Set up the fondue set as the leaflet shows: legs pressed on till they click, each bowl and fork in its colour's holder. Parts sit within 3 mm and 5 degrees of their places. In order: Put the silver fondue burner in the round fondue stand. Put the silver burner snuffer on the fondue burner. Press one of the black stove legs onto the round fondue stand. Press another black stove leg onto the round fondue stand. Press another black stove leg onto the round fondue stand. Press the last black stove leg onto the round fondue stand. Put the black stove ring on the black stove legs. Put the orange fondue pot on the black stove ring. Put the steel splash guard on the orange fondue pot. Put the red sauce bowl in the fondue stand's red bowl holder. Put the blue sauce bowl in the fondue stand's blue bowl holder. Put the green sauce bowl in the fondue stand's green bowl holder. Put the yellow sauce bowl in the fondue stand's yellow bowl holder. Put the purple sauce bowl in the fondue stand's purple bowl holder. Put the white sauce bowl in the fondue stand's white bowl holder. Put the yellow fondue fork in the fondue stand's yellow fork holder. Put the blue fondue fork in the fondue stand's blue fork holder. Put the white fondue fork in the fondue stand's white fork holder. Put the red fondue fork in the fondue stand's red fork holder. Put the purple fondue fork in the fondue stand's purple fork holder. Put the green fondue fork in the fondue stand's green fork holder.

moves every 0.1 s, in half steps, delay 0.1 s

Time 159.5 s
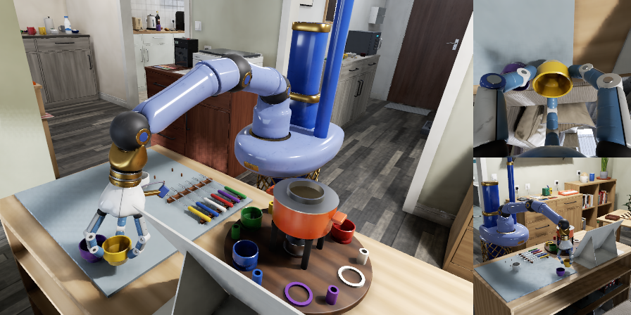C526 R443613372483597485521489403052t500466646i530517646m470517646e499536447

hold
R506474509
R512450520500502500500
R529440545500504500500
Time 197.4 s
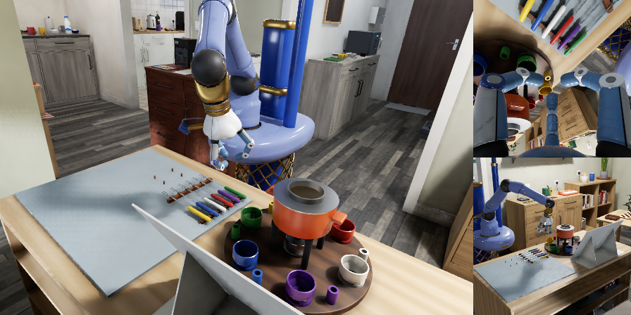C526 R497588424521596519549472582028t500478633i519511633m481511633e487500488

R417576504501516504500
R428582506503514504500
R440584506503512504500
R458580506501508504500
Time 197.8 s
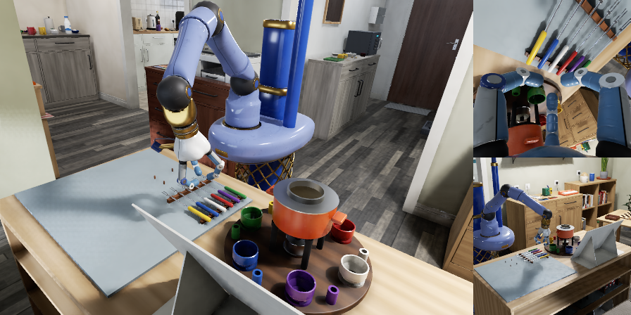C526 R480603425522596519559471576028t500478633i519511633m481511633e478508485

R479566506
R493546504
R496526501
R498512500
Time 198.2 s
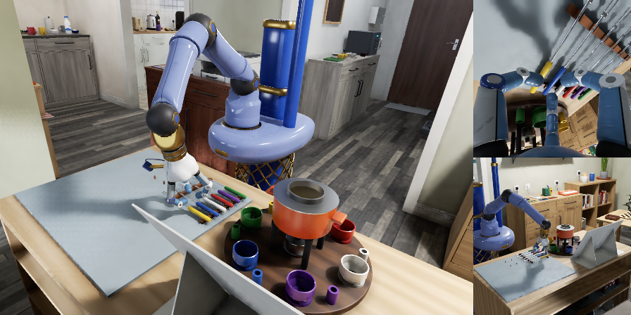C526 R474618426522596519562472573028t500478633i519511633m481511633e474515481

hold
hold
hold
R506512499498502500500
R510524498
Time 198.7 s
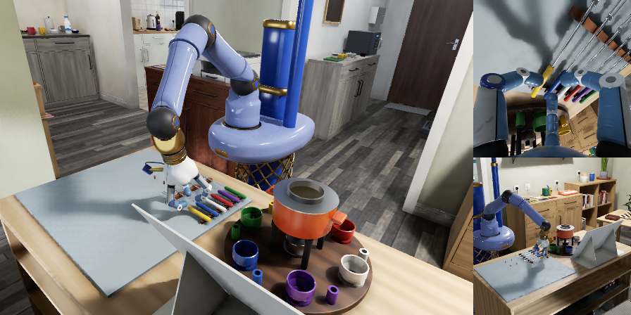C526 R474619426521596519562472574028t500478633i519511633m481511633e474516481

R510526500e506508491
R507522503500502500500
R505522505
R505522505
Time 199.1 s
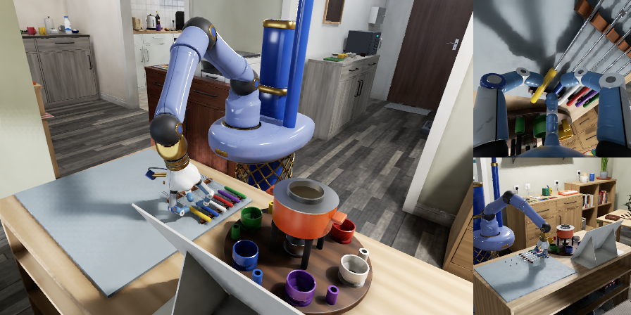C526 R476624425521596518563473573028t500478633i519511633m481511633e475517479

R505518503
R503512504
hold
hold
